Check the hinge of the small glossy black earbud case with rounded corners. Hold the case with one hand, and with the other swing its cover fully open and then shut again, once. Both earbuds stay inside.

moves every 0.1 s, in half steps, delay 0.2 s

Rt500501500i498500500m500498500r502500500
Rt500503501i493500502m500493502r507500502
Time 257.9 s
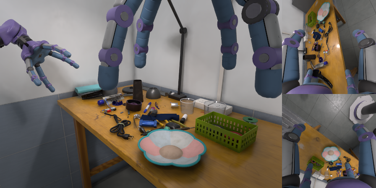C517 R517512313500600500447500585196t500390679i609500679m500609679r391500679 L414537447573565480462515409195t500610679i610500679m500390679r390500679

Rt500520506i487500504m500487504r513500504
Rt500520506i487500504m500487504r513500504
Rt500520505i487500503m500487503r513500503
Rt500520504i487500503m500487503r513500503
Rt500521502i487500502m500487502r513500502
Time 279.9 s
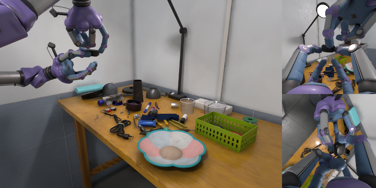C517 R450516438493591540578480559011t500525641i555500679m500555679r528502606 L450524449596473492475434429042t500536679i539495679m500474674r475500674

hold
Rt500505491
hold
R500502500
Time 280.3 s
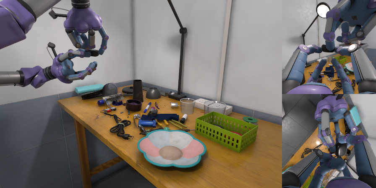C517 R450517438493592540578481559011t500525640i555500679m500555679r528502607 L450524449596473492476433429042t500536679i539495679m500474674r475500674

Rt500506491
Rm500499500
Rt500506491
Rt500506491
Rt500506491
Ri493500501m500493501
Ri495500502m500495502
Rt500505492i495500502m500495502
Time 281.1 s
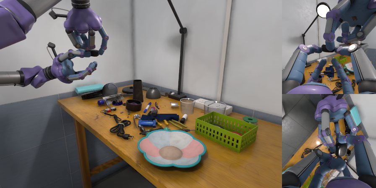C517 R450517438493592540578481559010t500525641i555500679m500555679r528502607 L450524449596473492475433429042t500536679i539495679m500474674r475500674

Ri495500502m501495502
Ri494500501
R498502500t500506491i493500501m502495502
Ri492501500m502493500
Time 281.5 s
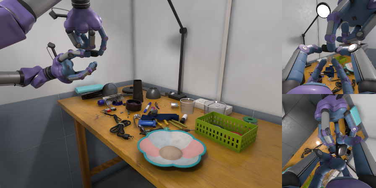C517 R450517438493592540578481559008t500525641i549500681m499552682r528502606 L450524449596473492475434429042t500536679i539495679m500474674r475500674

Rt500506491i491501499 Lt500492497i487511495
Ri493501499
Ri494502499m503493499
hold
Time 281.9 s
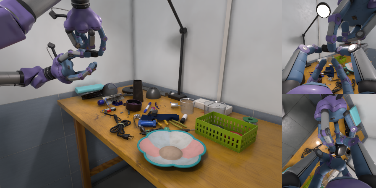C517 R450517438493591540578480559007t500525642i546499683m499552684r528502606 L450524449596473492476434429042t500536679i539495679m500474674r475500674

Rt500505492
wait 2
R500500498
R500496498
R502494500
R502492500
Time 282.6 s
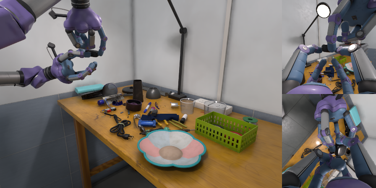C517 R450517438493591540578480559008t500525642i546499683m499552684r528502606 L450524449596473492475434429043t500536679i539495678m500474674r475500674

R500490500
R500490502
hold
R500496500
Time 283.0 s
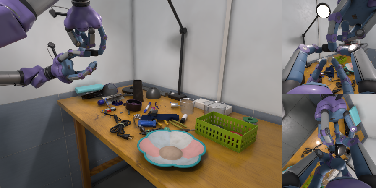C517 R450515438493592539578481559007t500525641i545499683m498551684r528502606 L450524449596473492475434429044t500537679i539496678m500474674r475500674

hold
hold
Ri507500500m502505498
R500498500t500506491i508500500m504505498
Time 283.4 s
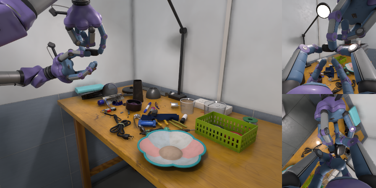C517 R450515438493592539578481559007t500525641i545498683m498551684r528502606 L450524449596473492475434429044t500538679i539496678m500474674r475500674

Ri508500500m505505499
Rt500506491m505505498
Rt500505491i501501499m500505498
Ri503501498m497502498
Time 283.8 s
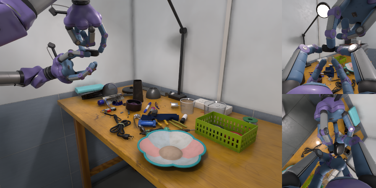C517 R450514438493592539578481559011t500525641i552498683m502556682r528502606 L450524449596473492476433430044t500537679i539496678m500474674r475500674

Ri504502498m497498498
Rt500505491i503501498m498496498
Rt500506491i501501498m499497499
Rt500506491i499500498
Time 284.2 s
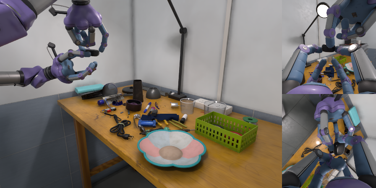C517 R450514438493592540578481559013t500525641i555499681m501557680r528502606 L450524449596473492476433429044t500537679i539496678m500474674r475500674

Rt500506492
hold
R500498500
R502490500
R502480500500502500500t500505492
R504470501500506502500
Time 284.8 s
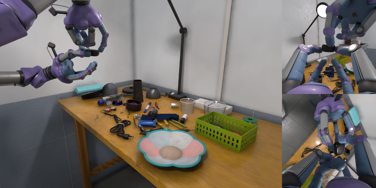C517 R450514438493592540578481559010t500525641i555500679m500555679r528502606 L450524449596473492476433429044t500537679i539496678m500474674r475500674

R505464505503516508500 Lt500490496i489510496m500499500
R508464509507538519500t500505491
R506468511514558530500t500506491
R506472513517568536500
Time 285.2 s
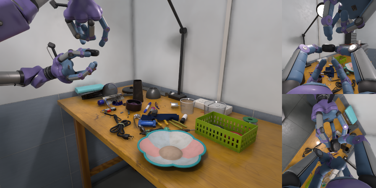C517 R451507439493590543587485547011t500525642i555500679m500555679r528502606 L450524449596473492476433429044t500537679i539496678m500474674r475500674

R505476515515568536500t500506491 Lt500489496i487510496m500501500
R505480517514556530500 Li487510495
R503486518510540521500
R502492512506522511500t500505492
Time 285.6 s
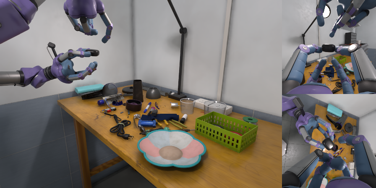C517 R453501443494583555600506501010t500525641i555500679m500555679r528502606 L450524449596473492476433429043t500537679i539496679m500474674r475500674

R501498504 Lt500490496i488510495
Lt500491496m500499500r499500500
Rt500505491 Li489510496
Rt500505492i501500500r499499505
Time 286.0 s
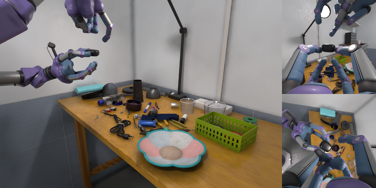C517 R453500444496581558599511491011t500525641i555500679m500555679r528502606 L450524449596473492476433429043t500537679i539496679m500474674r475500674

Rt500492508i513500502m500508502r490499529
Rt500455535i538500503m500525504r437499575
Rt500407543i574500489m500538503r363499572
Rt500386524i568500483m500546498r342499537
Rt500419505i546500482m500533496r379499494
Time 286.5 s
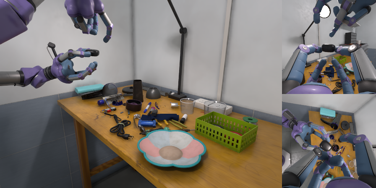C517 R453500444496581558599511491053t500497668i578500683m500570682r510501651 L450524449596473492476433429044t500537679i539496679m500473674r474500674

Rt500457495i520500489
Rt500481495i511500492
Rt500490496i509500492r485500489
Rt500501497m500495499r488500490 Lt500490496i487510495m500501500r501500500
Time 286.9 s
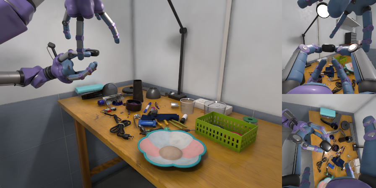C517 R453500444496581558599511492191t500398682i639500664m500609680r367500668 L450524449596473492476433429044t500537679i539496679m500473674r474500674

Rt500511499m500489500 Lt500488495i484510494m500504499r504500499
Rt500513500m500489500
Rt500510500m500489500
Rt500506500m500489500 Li486511495m500499500r500500499
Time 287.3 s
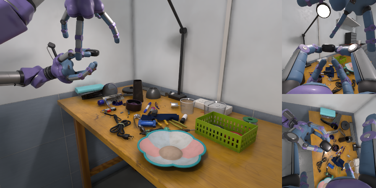C517 R453500444496581558599511492182t500400679i640500663m500601679r355500658 L450524449596473492476433429042t500536679i539496679m500475674r476500674

Rt500504500m500490500 Lt500490496i487511495m500498501r498500501
Rt500504500m500489500 Lt500491496i489511495m500496501r497500501
Rt500506500m500489500 Li489510496r497500502
Rt500508500m500489500 Lt500491497
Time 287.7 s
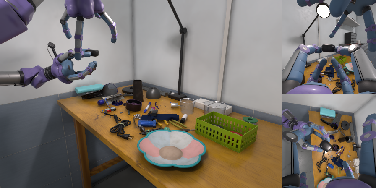C517 R453500444496581558599511492161t500408679i640500663m500588679r354500657 L450524449596473492476433429041t500536679i539495679m500476674r477500673

Rt500508500m500489500 Lt500490496i487511495m500501500r501500500
Rt500508500m500489500 Lt500489496i485511495m500503499r503500499
Rt500507500m500489500 Lr502500499
Rt500508500m500488500 Li486511495m500501500
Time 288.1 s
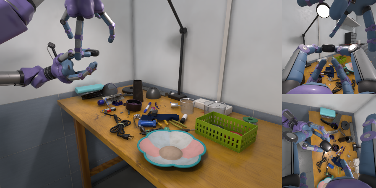C517 R453500444496581558599511492139t500417679i640500663m500575679r354500657 L450524449596473492476433429043t500536679i539496678m500474674r475500674

Rt500508500m500488500 Lt500490496i487511495m500499500r499500500
Rt500508500m500488500 Lt500491497i489510496m500497501r497500501
Rt500510500m500487500 Lt500492497i490510496m500497501r496500501
Rt500511500m500487500 Lm500497501
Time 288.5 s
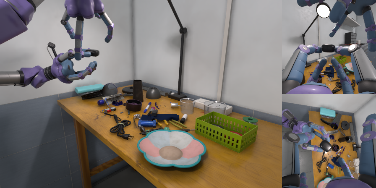C517 R453500444496581558599511492115t500427679i640500663m500562679r354500657 L450524449596473492476433429042t500536679i539495679m500475674r477500674

Rt500512500m500487500
Rt500512500m500494500 Li489510496m500499500
Rt500513499m500494499 Lt500490496i487510495m500502499r502500499
Rt500513499m500496499 Lt500489496i486511495m500503499r503500499
